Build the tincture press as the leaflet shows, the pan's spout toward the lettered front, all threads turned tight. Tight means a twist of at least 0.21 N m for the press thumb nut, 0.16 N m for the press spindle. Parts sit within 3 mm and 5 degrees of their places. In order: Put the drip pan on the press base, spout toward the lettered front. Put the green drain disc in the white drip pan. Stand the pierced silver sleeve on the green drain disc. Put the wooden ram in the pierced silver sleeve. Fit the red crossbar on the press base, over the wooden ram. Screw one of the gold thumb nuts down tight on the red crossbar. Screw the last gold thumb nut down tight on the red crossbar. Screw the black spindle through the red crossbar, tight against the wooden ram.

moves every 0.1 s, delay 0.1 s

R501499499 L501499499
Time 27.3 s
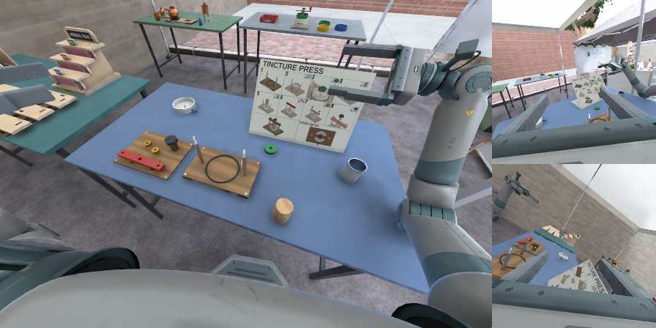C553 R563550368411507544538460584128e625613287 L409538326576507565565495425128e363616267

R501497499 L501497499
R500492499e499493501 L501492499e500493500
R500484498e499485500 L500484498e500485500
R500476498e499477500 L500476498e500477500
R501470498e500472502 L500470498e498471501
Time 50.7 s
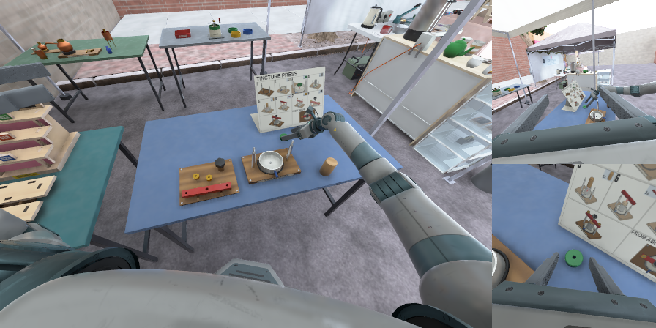C553 R558659420452573549572500570076e609607304 L409538326576507565565495425128e363616267

R492512508
R494509506
R496506504
R498504502
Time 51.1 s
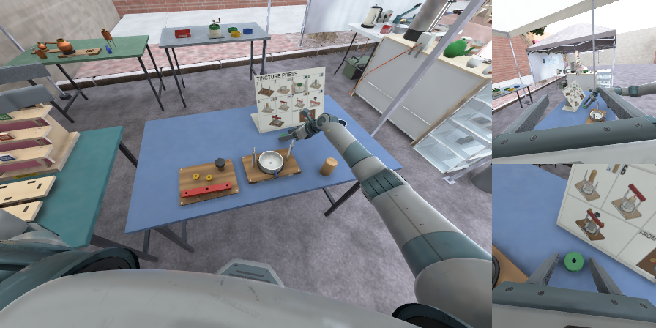C553 R555663423452573549572500570076e604607306 L409538325576507565565495425128e363616267

hold
hold
hold
R500499499500499500471
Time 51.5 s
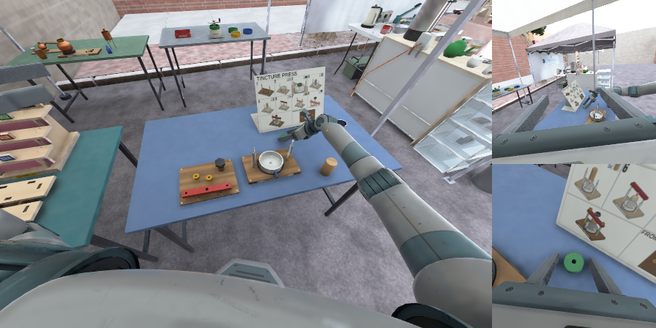C553 R555664423452573549572500570076e603607307 L409538325576507565565495425128e363616267

hold
R500498499500500500500
R501498499
R501497499
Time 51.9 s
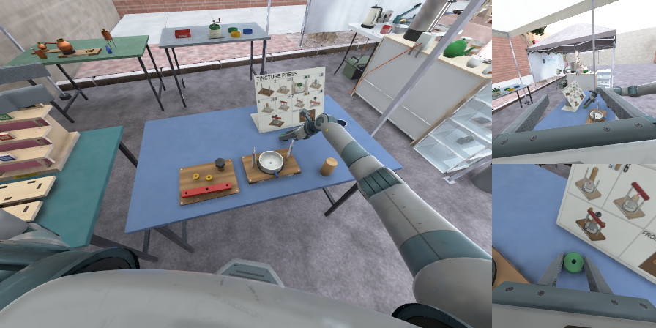C553 R555664424452573549571500570051e603607307 L409538325576507565565495425128e363616267

R501491499500500500494
R500481498
R498464496
R495450492e514489500
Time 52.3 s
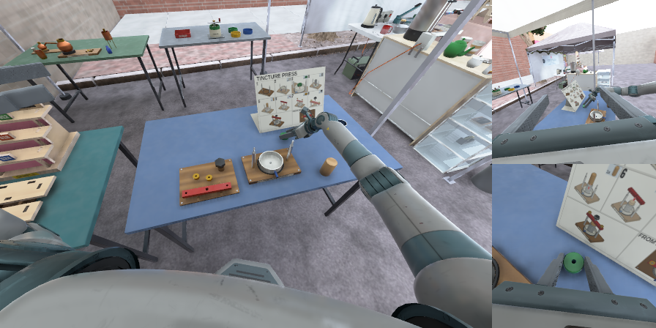C553 R555658423453573549572500570051e605606307 L409538325576507565565495425128e363616267

R490442485
R482444477
R474453468
R466463460
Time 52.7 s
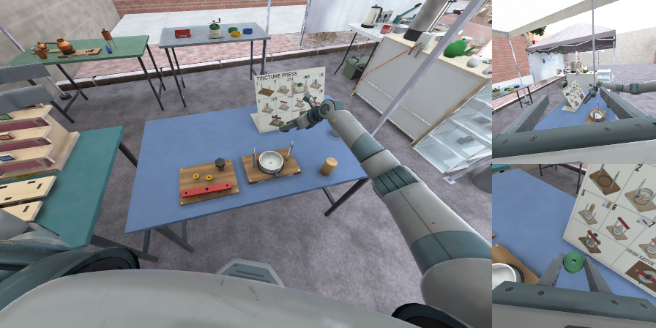C553 R549639417453573549572499570051e612602305 L409538325576507565565495424128e363616267

R462476454
R461487449
R464499445
R468508443
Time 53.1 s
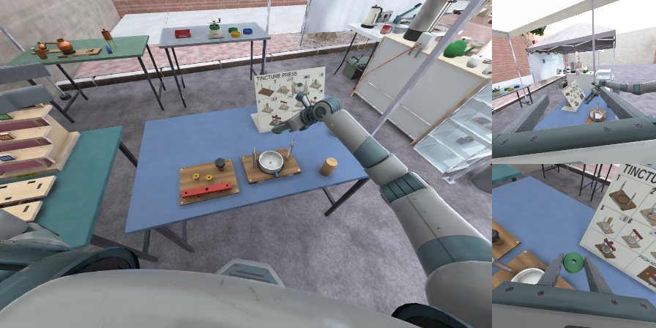C553 R536633400453573549572499570051e616606300 L409538326576507565565495424128e363616267

R477519442
R485526444
R494531450
R500530458
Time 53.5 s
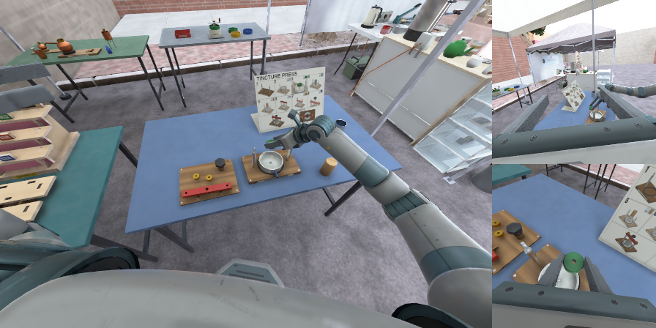C553 R530641381453573549572500570051e620615290 L409538326576507565565495424128e363616267

R503526471
R503519482
R502513492
R501508497
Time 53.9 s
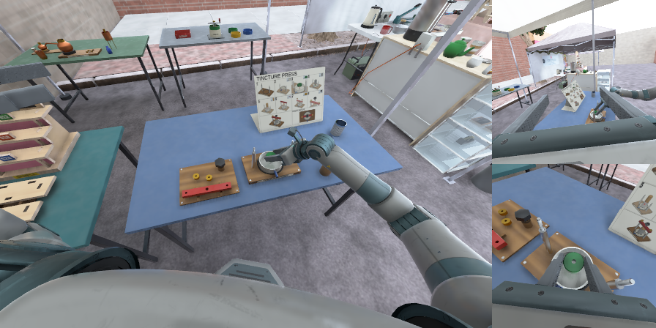C553 R530649373452573549571500570051e622619283 L409538326576507565565495425128e363616267

R501505499
hold
hold
hold
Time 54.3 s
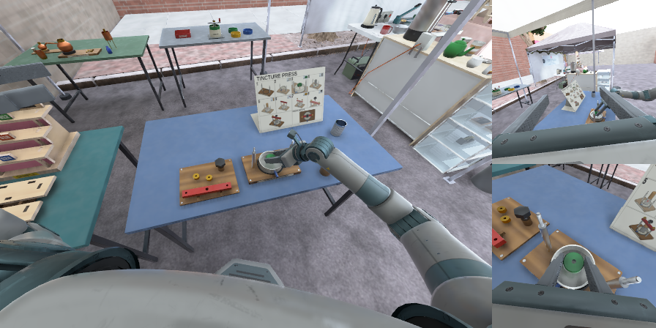C553 R530651373452573549571500570051e622620282 L409538326576507565565495425128e363616267

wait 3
R501505499
R502511499
R502515499
R501515499
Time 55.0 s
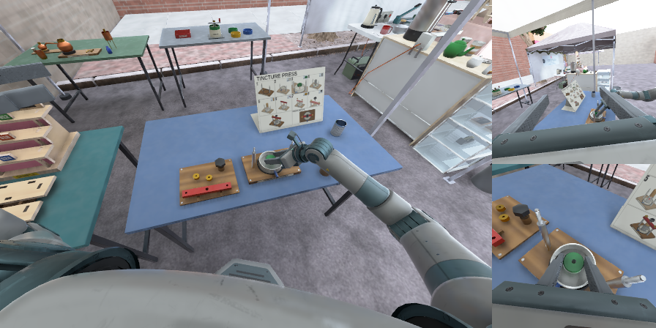C553 R531654373452573549571500570051e622621281 L409538326576507565565495425128e363616267

R500512499
R500508499
R501504499
hold
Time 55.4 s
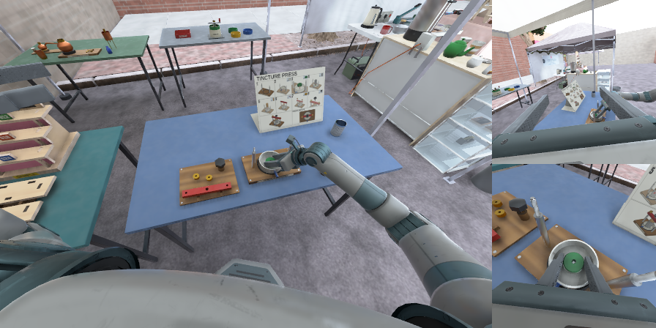C553 R531658373452573549571500570051e621622280 L409538326576507565565495425128e363616267

hold
hold
R501499499500500500510
hold
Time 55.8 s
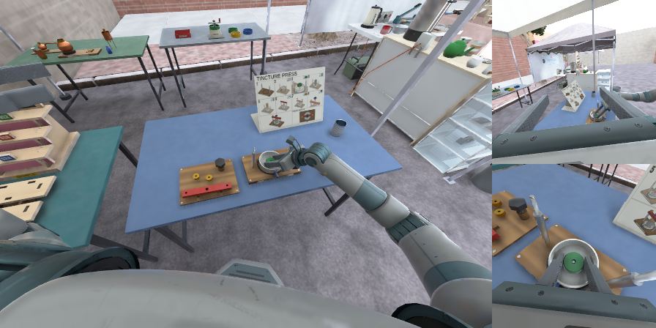C553 R531658373452573549571500570061e621622280 L409538326576507565565495425128e363616267

hold
hold
R504493495
R509486491
R517474484
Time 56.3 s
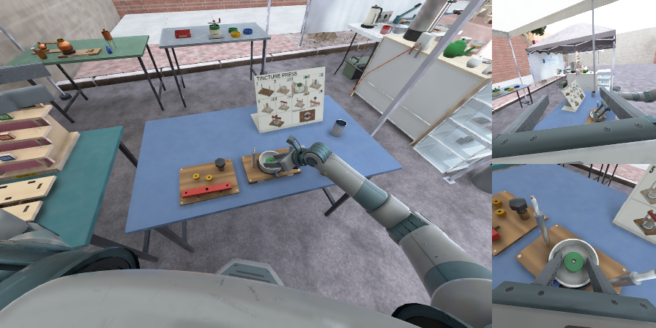C553 R532656372452573549571500570061e623622280 L409538326576507565565495425128e363616267

R525466478501501501500
R534459477501502501500
R541457479500505500525
R548458487500507500500
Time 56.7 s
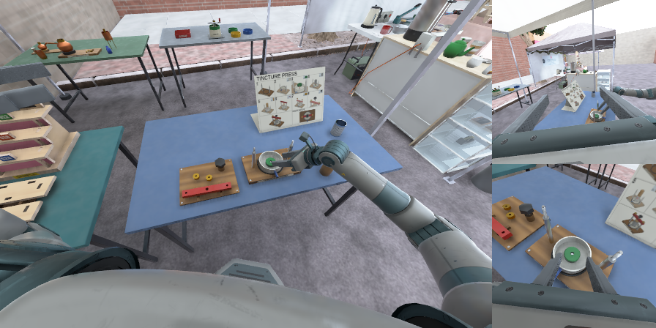C552 R543643365454573551573500568066e633616274 L409538326576507565565495424128e363616267

R553463495500510500500
R558470506501513501500
R560477515501516501500
R560484524501519500500
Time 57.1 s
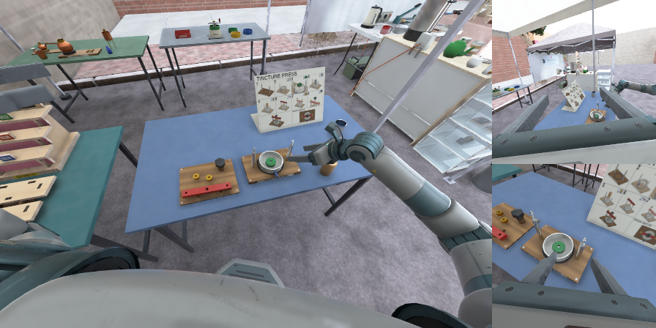C552 R562632366461572557583500556086e643608268 L409538326576507565565495425128e363616267

R559491531501520500500
R557497536502521500500
R557501540502521500500
R555504541502521500500
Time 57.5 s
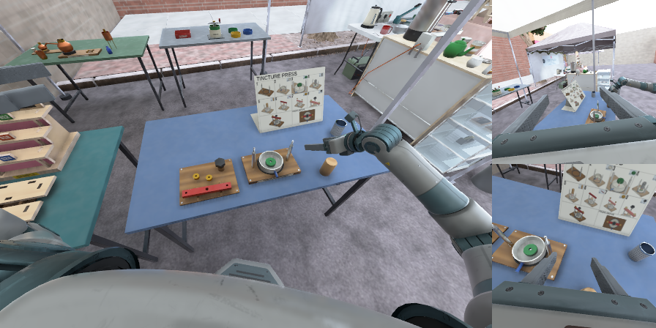C552 R582630379476571566594500535086e645606267 L409538326576507565565495425128e363616267

R554504541502521500500
R554505541502521500500
R554505541502521500500
R554505542502521500500
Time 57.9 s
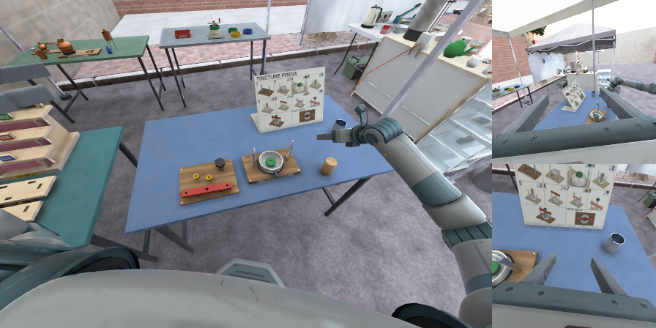C553 R601632394493570571599500510086e641608272 L409538326576507565565495425128e362616267

R553506541502520500500
R551508541502520500500
R549509541502519499500
R542511537501516499500
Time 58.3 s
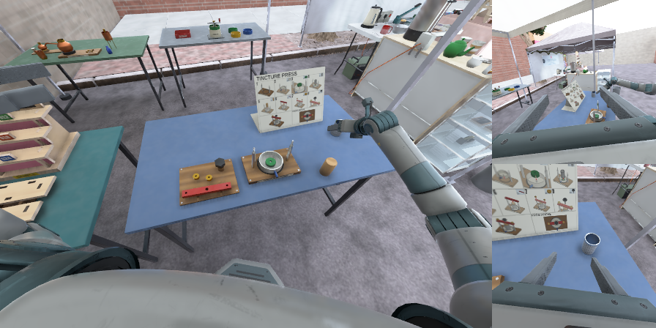C553 R619635408510569572599501486086e635608280 L409538326576507565565495425128e362616267

R534510532501513499500
R523509523501509500500
R514507515
R507505509
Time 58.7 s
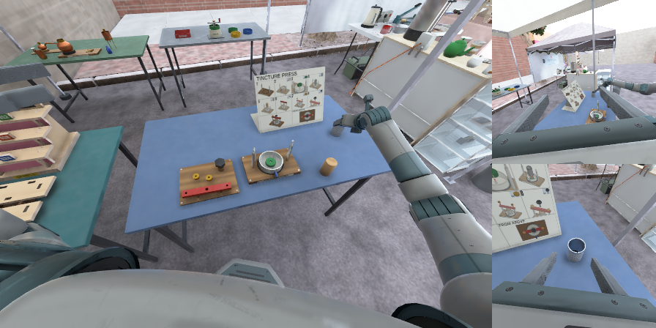C553 R629639418518569570597501474086e630607287 L409538326576507565565495425128e363616267

R504503505501501499500
hold
R500500501
hold
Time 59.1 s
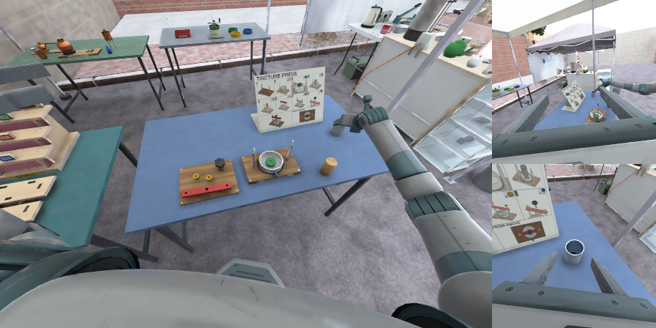C553 R630640420519568571596500473086e628607289 L409538326576507565565495425128e363616267

hold
hold
R502504505
R504510512
R507519521
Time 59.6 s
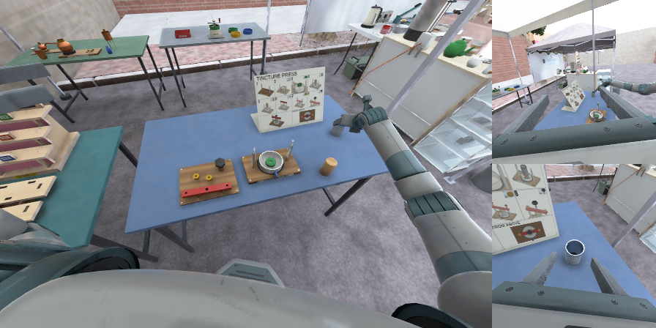C553 R630641421519568571596500473086e627607290 L409538326576507565565495425128e362616267

R508524526
R508526528
R508525526
R507519521
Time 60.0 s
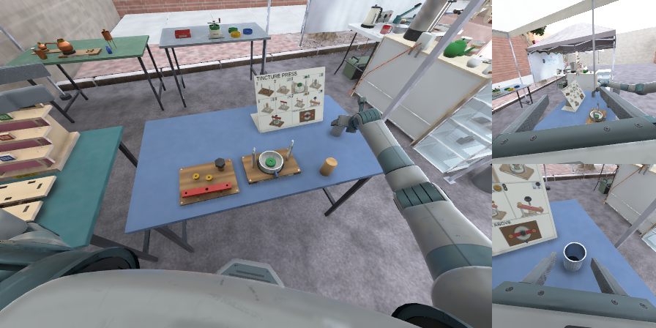C553 R632649430519568571596500473086e619605298 L409538326576507565565495425128e363616267

R505514515
R503508509
R502506505
hold
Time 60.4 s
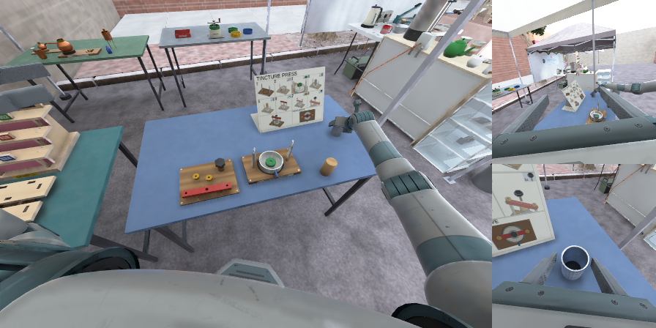C553 R634655436519568571596500473086e615603303 L409538325576507565565495425128e363616267

hold
hold
hold
R501499498500500500468
hold
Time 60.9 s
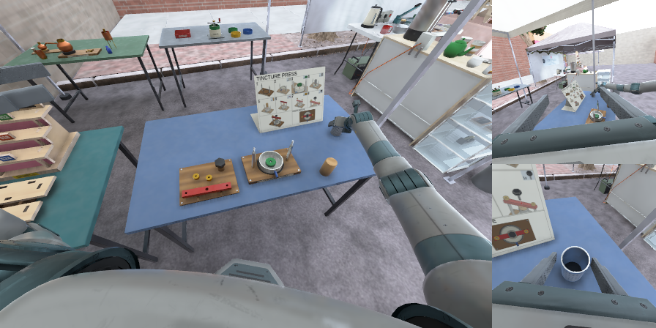C553 R634655436519568571596500473086e614603304 L409538325576507565565495425128e363616267

hold
hold
R500495499
R500488499500500500494
R491478496500498500500
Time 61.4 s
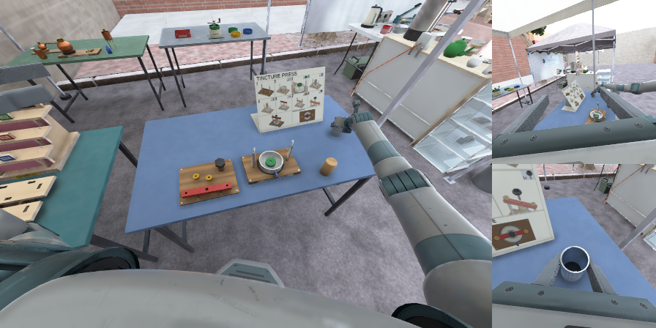C553 R634655436519568571596500473059e614602303 L409538325576507565565495425128e363616267

R477470490500494500500
R460468483500489500500
R448470479500485500500
R440474476500483501500
